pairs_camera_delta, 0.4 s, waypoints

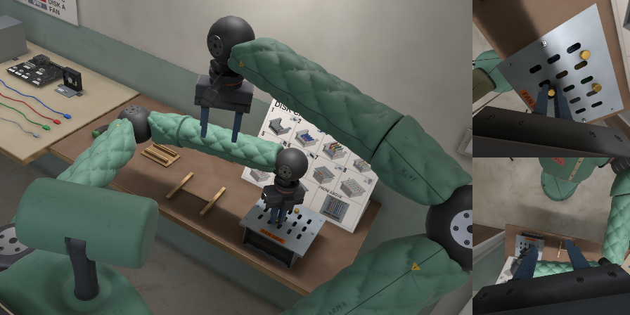R -36 -51 959, -13 78 61, -99 -16 0, 54. L 119 180 1328, -13 78 61, 94 -9 32, 13. Base. Camera 1034, 13 -78 -61

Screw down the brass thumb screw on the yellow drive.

R: position x=+0 y=+0 z=+0 | L: position x=-1 y=+0 z=+0 rotation rx=-6.6 ry=+39.6 rz=+31.2 grip=-13 | base forward=+0 left=+0 turn_left=+0.0
